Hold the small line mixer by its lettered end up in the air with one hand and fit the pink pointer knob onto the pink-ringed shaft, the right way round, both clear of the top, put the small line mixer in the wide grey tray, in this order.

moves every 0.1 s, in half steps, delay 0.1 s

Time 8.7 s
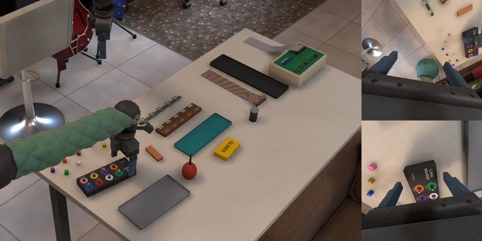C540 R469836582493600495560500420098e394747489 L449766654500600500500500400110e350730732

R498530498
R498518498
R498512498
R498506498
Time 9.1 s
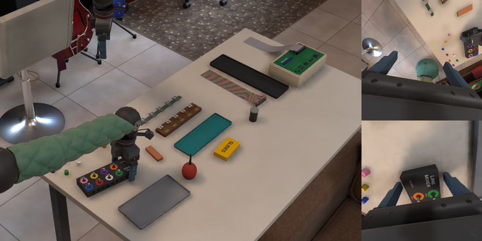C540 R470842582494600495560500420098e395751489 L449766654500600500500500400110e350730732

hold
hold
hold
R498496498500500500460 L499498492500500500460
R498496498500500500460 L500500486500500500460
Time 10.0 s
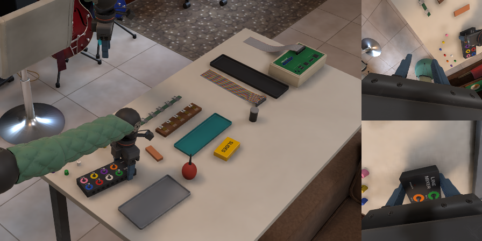C540 R470843582493600495560500420074e395751489 L451768649500600500500500400036e353730730

R498498498500500500490 L517520433
R498496498500500500490 L517520429
R498492498 L517528431
R498484498 L519538429
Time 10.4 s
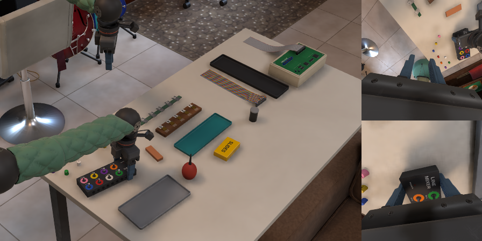C540 R470843582494600495560500420074e395751490 L455773635499600500500500400034e360730722

R498472498 L519556433e548520447
R496460499 L517574433
R495450493498504502500 L516592435
R498446486498510502500 L513604442
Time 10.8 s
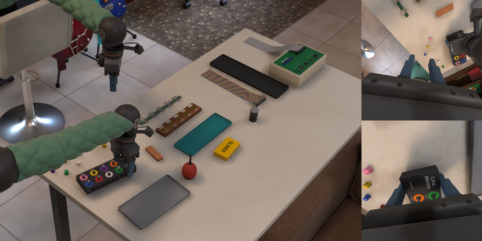C540 R469838582494600495560500420074e395749489 L459786622499600500500500400034e369733713

R499444476498530502500 L512610450e543556458
R498448466500548502500 L509604464e534550465
R496452458500560500500e491482481 L503600477500500498500e529552474
R496460454498564500500e491484481 L498598488e524558481
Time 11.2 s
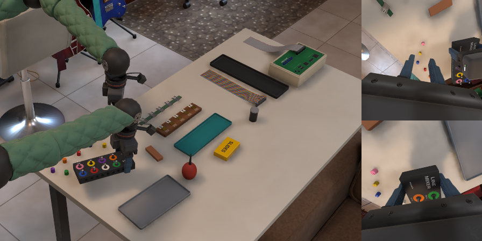C540 R470828577492600497538501408074e393743485 L462809613499600500500500400034e376742707

R496468452498568502500e493490481 L497592496e520558483
R498472454500568502500e493496481 L498590498e518554485
R498476456500568502500e493496481 L498580498
R499478460500564502500e494498485 L498564498
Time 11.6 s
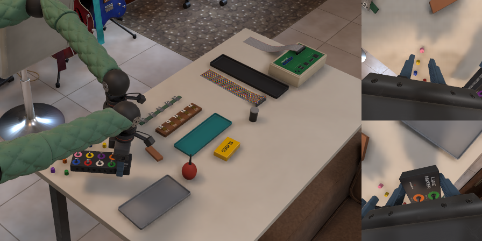C540 R469823568492600501490500400074e390737477 L462828612500600500500500400034e378751706

R498482470500552502500e499502494 L498542498
R497486480500536502500 L498526498
hold
R496494497500504502500
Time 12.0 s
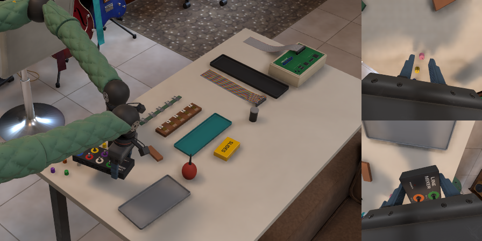C540 R470820562493600504458500409074e387734472 L462837612500600500500500400034e379755705

R496496499
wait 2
R498494498
hold
L496494499
L496494497
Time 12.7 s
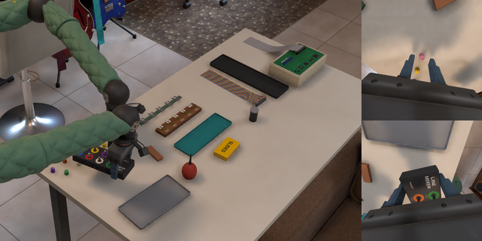C540 R469821562492600503458500409074e387734471 L462837612500600500500500400034e379756705

hold
hold
hold
R498494498502502502500 L498508498
L498520500
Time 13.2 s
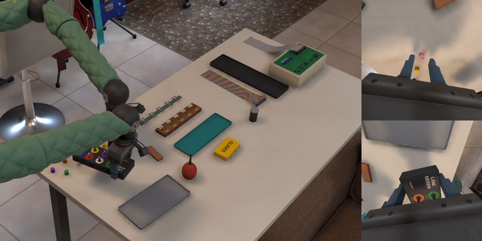C540 R469821562492600503458500409074e387734471 L462837612500600500500500400034e379755705

L498526500
L498520498
L498512498
R496494499 L498506498
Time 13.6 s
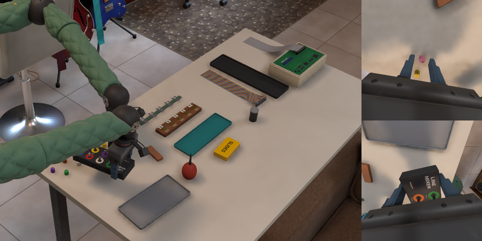C540 R470821562492600504458500409074e387734471 L462842612500600500500500400034e379758705

hold
hold
hold
L498498498500500500466
hold
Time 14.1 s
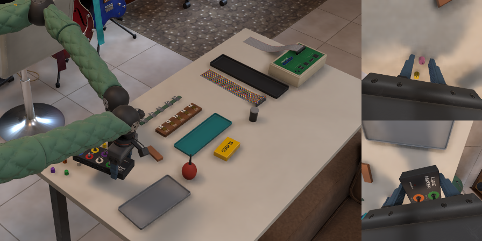C540 R469821562492600504458500409074e387734471 L462843612500600500500500400034e379759705

hold
hold
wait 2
L498486500
L498470500
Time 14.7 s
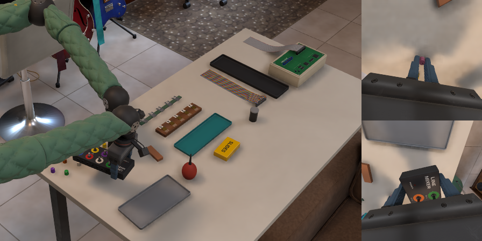C540 R469821562492600504458500409074e387734471 L462843612500600500500500400013e379759705

L498442498502494500500
L497412496502484500500e502464488
L497388496500470500500e500452488
L495376495500458500500e498450488
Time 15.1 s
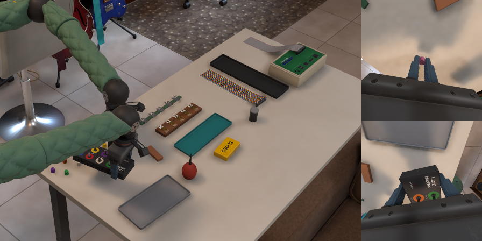C540 R470821562492600504458500409074e387734471 L462833612500600500505500400013e378754706

L486376484500450500500e502450482
L473382463500448500500e505448473
L456398439500446500500
L441428419502446500500
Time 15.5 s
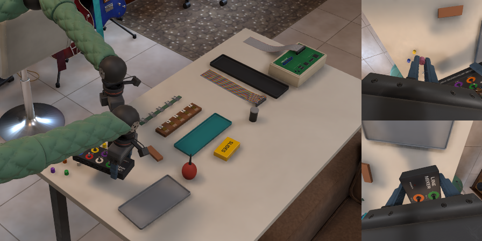C540 R469820562492600504457500409074e387734471 L460811610501600500533500406013e376741705

L433460408502448500500
L431482402500446500500e523478445
L436496416500452500500
L444502427500458500500
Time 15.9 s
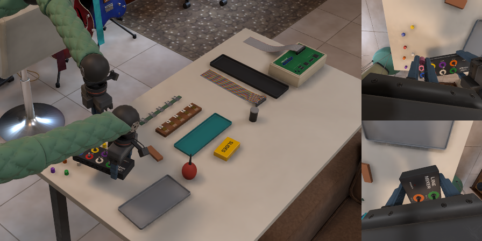C540 R469821562492600504458500409074e387734471 L447799591501600501569500428013e378733697

L461506453500472500500
L478510475498486500500
L491508493
L496504501500498500500
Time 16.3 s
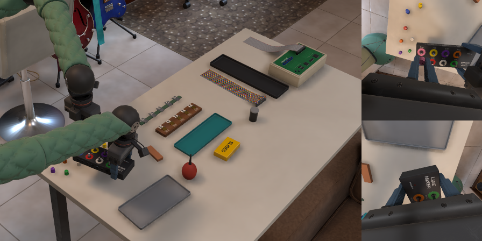C540 R469821562492600504458501409074e387734471 L439800580501600501583500444013e381730692

hold
L498496498500500500500
L498496498
L498504500500494500500
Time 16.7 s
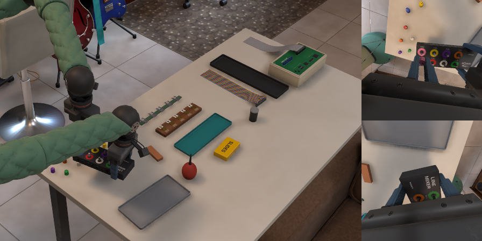C540 R469821562492600504457500409074e387734471 L439801580500600501583500445013e381731691

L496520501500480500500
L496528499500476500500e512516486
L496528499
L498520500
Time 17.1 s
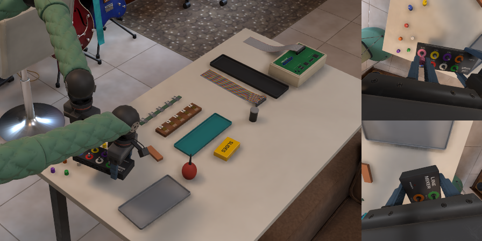C540 R469821562492600504458500409074e387734471 L439805580500600501589500454013e381732691

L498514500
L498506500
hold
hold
